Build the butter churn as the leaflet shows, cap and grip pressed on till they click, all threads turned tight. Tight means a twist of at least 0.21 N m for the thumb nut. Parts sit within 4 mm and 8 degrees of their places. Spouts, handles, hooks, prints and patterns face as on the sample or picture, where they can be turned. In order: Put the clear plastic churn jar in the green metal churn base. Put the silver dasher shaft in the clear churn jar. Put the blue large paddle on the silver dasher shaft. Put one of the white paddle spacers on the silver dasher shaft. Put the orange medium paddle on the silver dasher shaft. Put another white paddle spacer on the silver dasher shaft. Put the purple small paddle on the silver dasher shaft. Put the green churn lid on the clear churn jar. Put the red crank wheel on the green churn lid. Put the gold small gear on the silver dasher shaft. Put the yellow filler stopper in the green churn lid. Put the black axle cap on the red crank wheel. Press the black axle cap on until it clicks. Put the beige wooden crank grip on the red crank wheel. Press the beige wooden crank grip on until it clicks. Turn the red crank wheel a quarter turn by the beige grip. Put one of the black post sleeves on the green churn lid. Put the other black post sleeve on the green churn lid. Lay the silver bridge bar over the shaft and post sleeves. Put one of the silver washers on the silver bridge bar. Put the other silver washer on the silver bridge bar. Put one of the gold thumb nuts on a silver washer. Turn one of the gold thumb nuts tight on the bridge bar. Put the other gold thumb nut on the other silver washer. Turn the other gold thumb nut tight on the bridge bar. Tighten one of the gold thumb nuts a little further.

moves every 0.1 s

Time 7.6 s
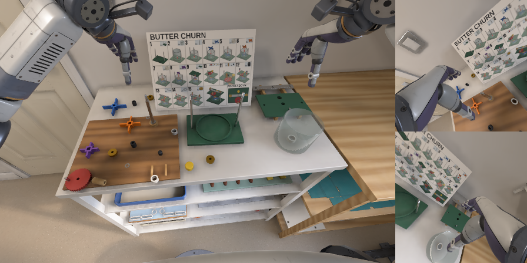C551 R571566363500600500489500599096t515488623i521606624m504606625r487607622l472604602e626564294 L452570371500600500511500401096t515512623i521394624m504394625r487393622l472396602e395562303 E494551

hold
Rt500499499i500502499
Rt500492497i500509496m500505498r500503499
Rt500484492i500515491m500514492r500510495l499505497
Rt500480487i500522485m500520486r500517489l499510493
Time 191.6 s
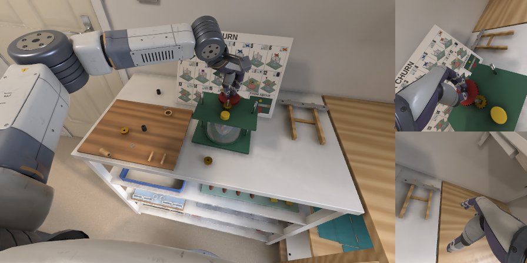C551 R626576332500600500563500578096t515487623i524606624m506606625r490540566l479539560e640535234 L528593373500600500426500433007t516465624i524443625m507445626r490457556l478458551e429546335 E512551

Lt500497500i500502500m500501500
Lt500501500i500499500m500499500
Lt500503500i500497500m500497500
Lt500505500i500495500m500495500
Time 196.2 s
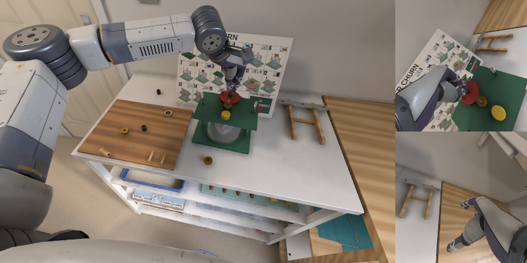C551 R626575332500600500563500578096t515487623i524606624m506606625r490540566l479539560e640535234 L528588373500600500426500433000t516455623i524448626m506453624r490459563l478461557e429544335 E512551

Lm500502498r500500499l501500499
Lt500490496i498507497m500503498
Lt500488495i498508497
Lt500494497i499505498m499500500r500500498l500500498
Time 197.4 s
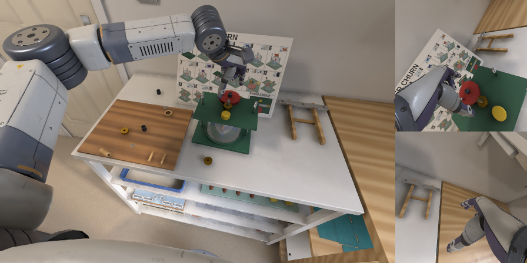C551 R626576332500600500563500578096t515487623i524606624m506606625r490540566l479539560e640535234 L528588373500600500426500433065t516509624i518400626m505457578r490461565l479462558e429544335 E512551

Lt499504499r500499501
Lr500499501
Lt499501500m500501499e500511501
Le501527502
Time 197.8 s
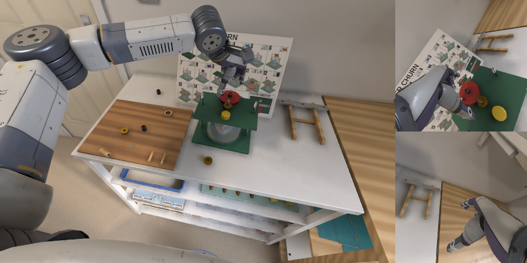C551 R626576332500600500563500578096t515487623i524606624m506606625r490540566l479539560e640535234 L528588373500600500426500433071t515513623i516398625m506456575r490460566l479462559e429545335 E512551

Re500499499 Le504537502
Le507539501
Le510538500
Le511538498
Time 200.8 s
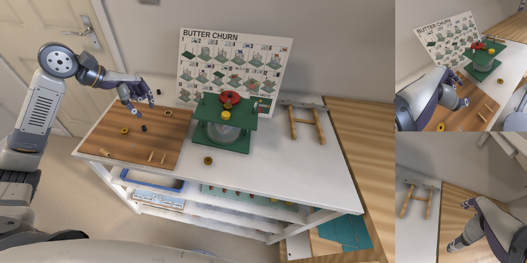C551 R626576332500600500563500578096t515487623i524606624m506606625r490540566l479539560e640535234 L458592350539588472441500419020t515479625i515432625m506457574r490460566l479461559e391600294 E512551

L442531482493496491500t501495499i501506499m500499500r499500500l500499500e479517441
L442534483493496491500t501480495i502515495m500500498r500500498l500500499e489518444
L443537482493495491500t499506502i498487503m500500502r500500501l500500501e497519449
L445538483493496491500
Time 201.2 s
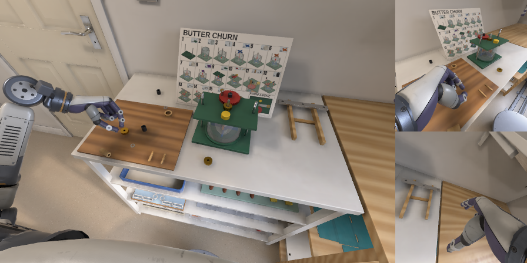C551 R626576332500600500563500578096t515487623i524606624m506606625r490540566l479539560e640535234 L439603344550580468446501416000t516465622i517444622m506457573r490460565l478461558e385608272 E512551

L448540484494496491500
L454539486495497493500
L466534489496498495500
L479524493497499497500
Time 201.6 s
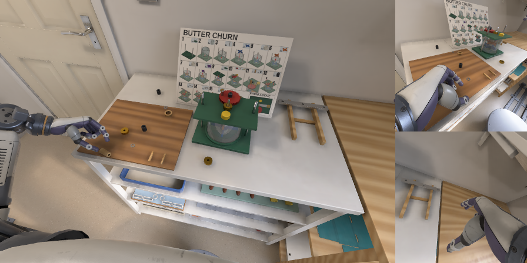C551 R626576332500600500563500578096t515487623i524606624m506606625r490540566l479539560e640535234 L421617338560572466450501413017t515476624i515431625m506457575r490460566l478461559e387612259 E512551

L490513497
L497505499
L500501500
hold
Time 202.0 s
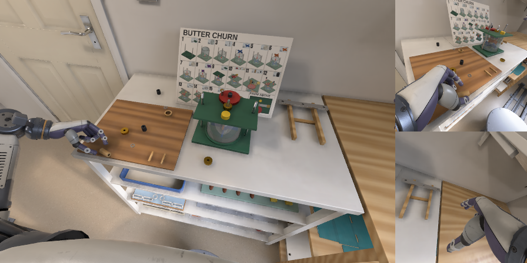C551 R626576332500600500563500578096t515487623i524606624m506606625r490540566l479539560e640535234 L418621337561571465450500413017t515476624i515431625m506457575r490460566l478461559e387613258 E512551

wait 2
L500500500
L500501500
L500509500
L500518501
L500520501500501499500
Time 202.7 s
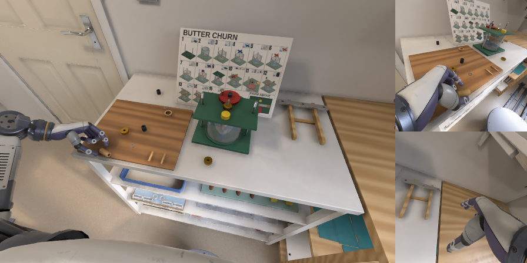C551 R626576332500600500563500578096t515487623i524606624m506606625r490540566l479539560e640535234 L418623337561571465450500413017t515476624i515431625m506457575r490460566l478461559e388614257 E512551

L500516501
L500509500
hold
hold
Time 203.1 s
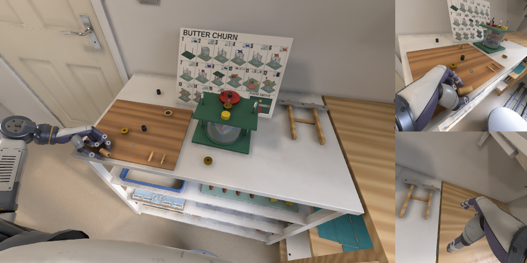C551 R626576332500600500563500578096t515487623i524606624m506606625r490540566l479539560e640535234 L418628337561570465449501414017t515476624i515431625m506457575r490460566l478461559e389615257 E512551

Lt500495500i499503500
L500501500499500501500
Lt500495500i500504500
L500502499t500496500i500505500
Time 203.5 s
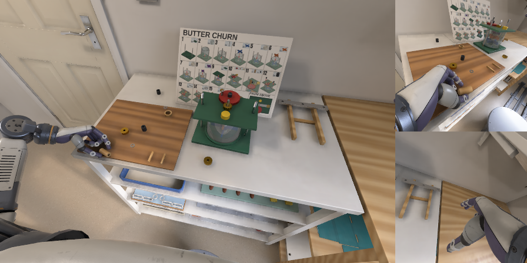C551 R626576332500600500563500578096t515487623i524606624m506606625r490540566l479539560e640535234 L418628338561571464450500414011t515471624i515433625m506457575r490460566l478461559e389615257 E512551

Lt500496500i500505500
Lt500496500i500505500
Lt500496500i500506500
Lt500496500i500507499
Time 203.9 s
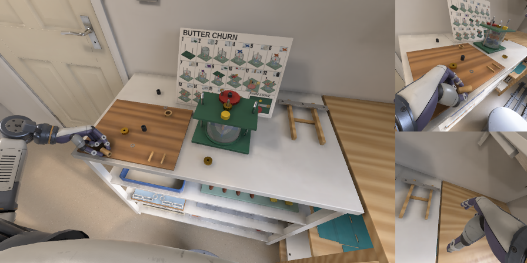C551 R626576332500600500563500578096t515487623i524606624m506606625r490540566l479539560e640535234 L418628338561571465450500414006t515467624i516435626m506457575r490460566l478461559e389615257 E512551

Lt500498500i500506499
Lt501495498i501509497m500500499
Lt501488496i502515495m500500497r500500497l501500498
Lt502483493i503519493
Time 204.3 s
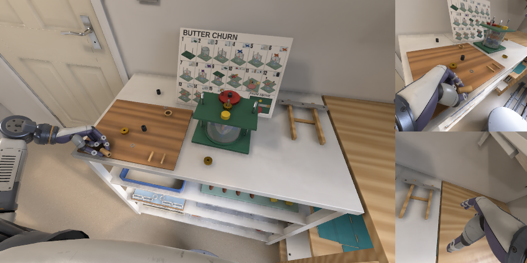C551 R626576332500600500563500578096t515487623i524606624m506606625r490540566l479539560e640535234 L418628338561571465450500414004t515466624i516438626m506457573r490460564l479461558e389615257 E512551

Li502517494m500500497r500500497l501500497
Lm500500497r500500497
Lt501484495m500500497r500500497l501500498
Lm500500497r500500497l500500498
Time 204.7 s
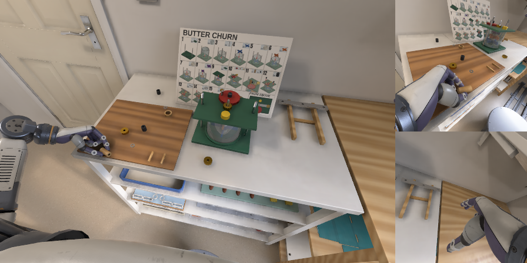C551 R626576332500600500563500578096t515487623i524606624m506606625r490540566l479539560e640535234 L418628338561571465450500414003t515466624i515438625m506456569r490460561l479461556e389615257 E512551

hold
Li503517494m500500497r500499497l500500498
hold
Lm500500497r500499498l500499498
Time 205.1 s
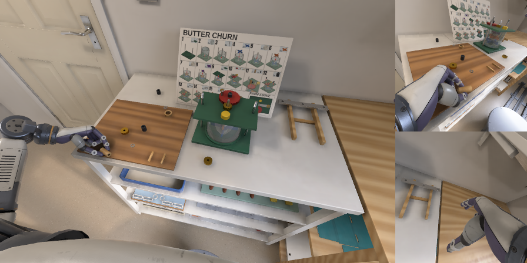C551 R626576332500600500563500578096t515487623i524606624m506606625r490540566l479539560e640535234 L418628338561571464450500414003t515466624i516438625m506456567r490459558l479460553e389615257 E512551

hold
Lm500500497r499499498l500499498
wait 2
L500495499m500499499r500498499l500499499
L502488500500500501500
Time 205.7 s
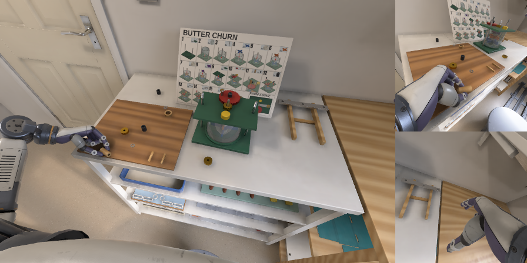C551 R626576332500600500563500578096t515487623i524606624m506606625r490540566l479539560e640535234 L418628337561571464450500414004t515466624i516438625m506456563r490458556l478459551e389614257 E512551

L512478504503500504500t502486495i502515495
L524471508505500509500t501491497i501509497
L539464512508500514500t501493498i501508498
L548460515510500517500m500500501r500500501l500500501
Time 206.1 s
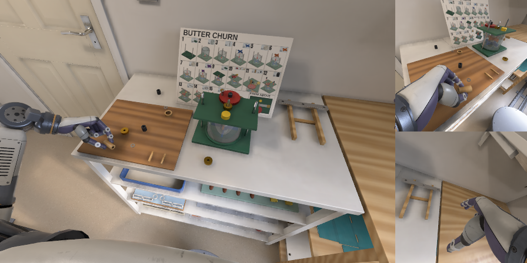C551 R626576332500600500563500578096t515487623i524606624m506606625r490540566l479539560e640535234 L424619340555577468450500414004t515466624i515438625m506455562r490457555l478458551e387612261 E512551

L553460517511500518500
L554461517511500519500t501491497i501510497e493477546
L553465517511500518500t501489497i502512497l501500500e498475553
L553467516511500518500t501486496i502514496r500500499e506474560
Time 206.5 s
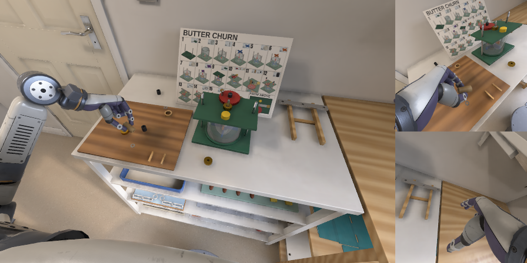C551 R626576332500600500563500578096t515487623i524606624m506606625r490540566l479539560e640535234 L444605346533592480449499414005t515466624i515438626m506455563r490457556l478458551e384603278 E512551

L552469516511500518500t502485495i503516495m500499500e521481566
L552469516511500518500t502483494i503518493e537485570
L555470517511500518500t501486496i502515495e551484572
L558469518512500519500t501492498i501510497m500500499e557474570
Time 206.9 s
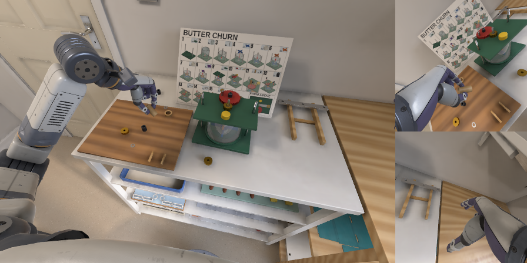C551 R626576332500600500563500578096t515487623i524606624m506606625r490540566l479539560e640535234 L464593353508599494449499414004t515465624i516438626m506455563r490457556l478458551e396596305 E512551

L560471518512500520500t501493498i501508498e552458564
L561472518513500521500m500501500e549440558
L561476518513500522500e549430549
L563479519513501522500t501490497i501510497m500500501e555425540
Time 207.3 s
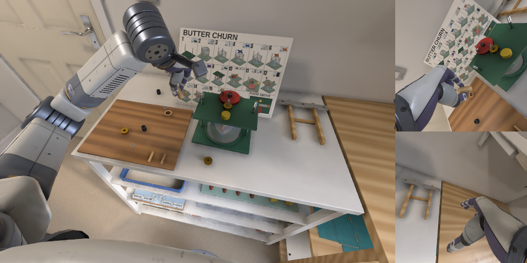C551 R626576332500600500563500578096t515487623i524606624m506606625r490540566l479539560e640535234 L486581361480598510450499413005t515466624i515438626m506455563r490457556l478458551e417575328 E512551

L564484519513501522500t501489496i502512496e561425529
Re500501500 L564491520513501522500t501487496i502513496e567431518
L559501518513500521500t502486495i503515495e568452508
L551513516511500518500t502484494i503516494
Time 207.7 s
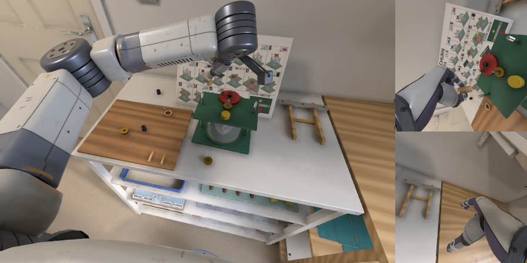C551 R626576332500600500563500578096t515487623i524606624m506606625r490540566l479539560e640535234 L512575371449581528450499413004t515466624i516438626m506455563r490457556l478458551e443548337 E512551

L537521512508501513500t502483494i503517494m500500499
L523523508504501507500
L510519503502501503500
Lt501486495i501514495
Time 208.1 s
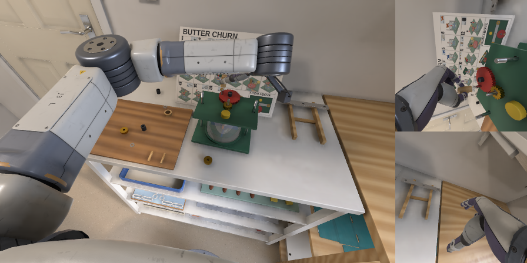C551 R626575332500600500563500578096t515487623i524606624m506606625r490540566l479539560e640535234 L523581374439571534450499413004t515466624i516439626m506455562r490457556l478458551e457549336 E512551

Lt501491497i501509497
Lt501493498i501507498m500500501
Li501508498
hold
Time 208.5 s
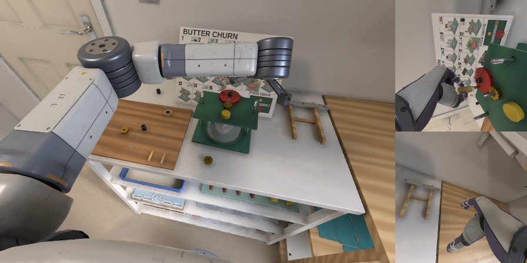C551 R626575332500600500563500578096t515487623i524606624m506606625r490540566l479539560e640535234 L523582374439571535450499413005t515466624i516438626m506455563r490457556l478458551e457549336 E512551

Lr500500501
hold
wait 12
L500501500
L500505500501501499500
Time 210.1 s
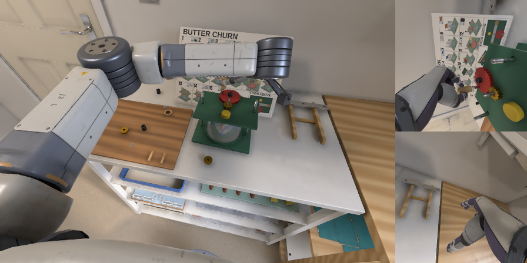C551 R626575332500600500563500578096t515487623i524606624m506606625r490540566l479539560e640535234 L523582374439571535450499413005t515466624i515438626m506455563r490457557l478458551e457549336 E512551

L500510499501501498500
L500511499
L500509500
hold
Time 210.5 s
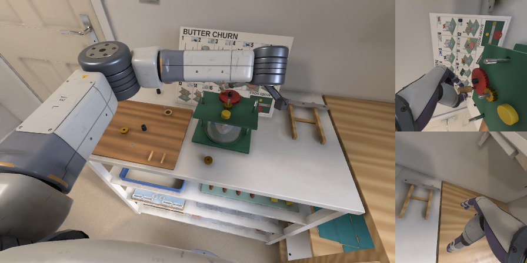C551 R626575332500600500563500578096t515487623i524606624m506606625r490540566l479539560e640535234 L523586374441572536449501414005t515466624i515438626m506455563r490457557l478458551e456551337 E512551

L500502500
hold
hold
hold
hold
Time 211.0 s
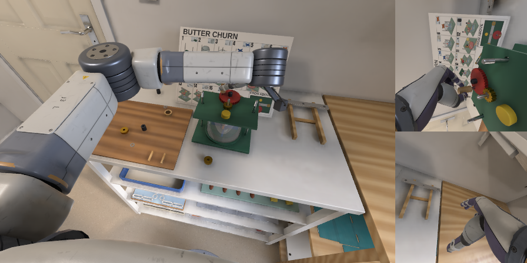C551 R626575332500600500563500578096t515487623i524606624m506606625r490540566l479539560e640535234 L523586374441572536449501414005t515466624i515438626m506455563r490457557l478458551e456552337 E512551

L500504500
L500507500
L500508500
L500506500t500493498
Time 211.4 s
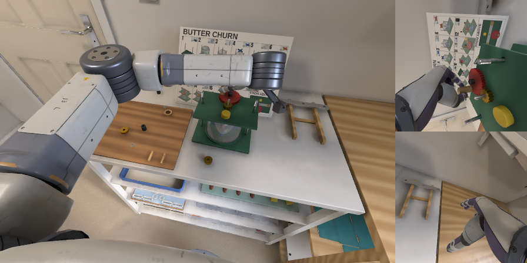C551 R626575332500600500563500578096t515487623i524606624m506606625r490540566l479539560e640535234 L523589374441572536449501414005t515466624i515438626m506455563r490457557l478458551e456553337 E512551

hold
hold
hold
hold
hold
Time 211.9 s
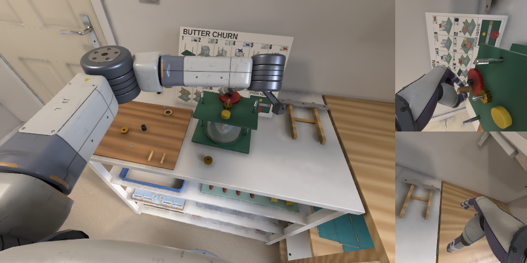C551 R626575332500600500563500578096t515487623i524606624m506606625r490540566l479539560e640535234 L523589374441572536449501414005t515466624i515438626m506455563r490457557l478458551e456553337 E512551

Lt500494499i501507498
Lt500497499i500503499
Lt500501500i500499500
Lt500503500i499497500
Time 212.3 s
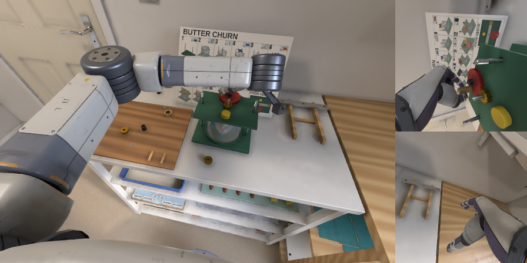C551 R626575332500600500563500578096t515487623i524606624m506606625r490540566l479539560e640535234 L523589374441572536449501414007t514467624i515437626m506455563r490457557l478458551e456553337 E512551

Lt500505500i499495500
Lt501507500i500494500m500502503r500501502l500502502
Li500496500m500502504r500500504l501503503
Lm500501508r500501504l500502505
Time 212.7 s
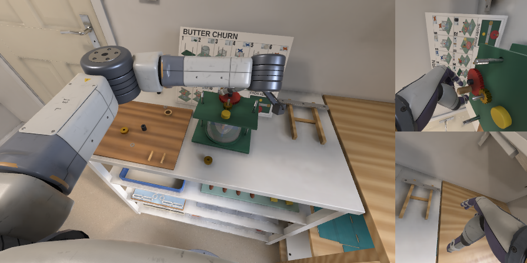C551 R626575332500600500563500578096t515487623i524606624m506606625r490540566l479539560e640535234 L523589374441572536449501414015t515474624i515431626m506457566r490458559l479461554e456553337 E512551

Li500501499l500500504
L500494500m500500502r500500502l500500503
L500486500i500501500m500500502r500500502
L500480500m500500502l501500502
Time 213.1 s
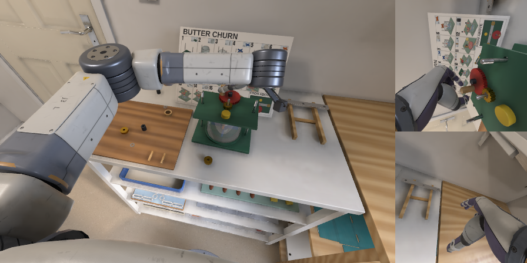C551 R626575332500600500563500578096t515487623i524606624m506606625r490540566l479539560e640535234 L523587374441572536449501414016t515475624i515432625m507457571r490458562l478461557e456552337 E512551

L501479500t500497500i500502500m500499504r500502504l501500502e499487500
Re500499501 L500485500498500497500t500496500i500506500e497490501
L499493501496500494500l500500501
L498499502493500489500t499497500i500505500
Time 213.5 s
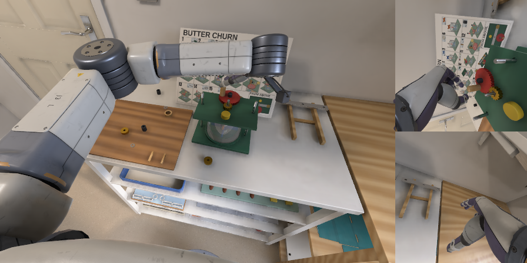C551 R626576332500600500563500578096t515487623i524606624m506606625r490540566l479539560e640535234 L523582374445576533449500414010t515471624i515436626m507456574r490460566l479461559e455550337 E512551

L498497503491500484500t500497500i501506500
L496498503489500481500t500497500i501505500
L496499502488500480500t500497500i501505500
L496498502488500480500t500497500i500506500
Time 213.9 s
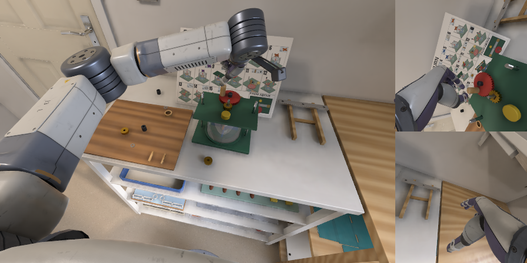C551 R626576332500600500563500578096t515487623i524606624m506606625r490540566l479539560e640535234 L522582375463590522449501414004t515468624i516442626m507456574r490460566l479461559e446554337 E512551

L497499503488500480500t500497500i500505500
L497499503488500481500t500501501i501506500
L497500503488500481500t501492498i502510497m500500499
L497500502490500484500t500498500i500502500m499500500e482511497
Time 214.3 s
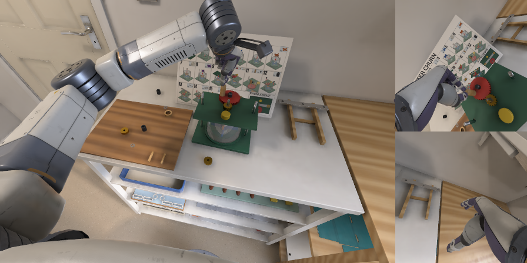C551 R626576332500600500563500578096t515487623i524606624m506606625r490540566l479539560e640535234 L522582375492600505449500414000t516464624i517451625m507456574r490460566l479461559e438561336 E512551

L497500502493500488500t500495500i499500500
L499502501496500493500i499499501
L499507500t500496500
L501509500t500495500
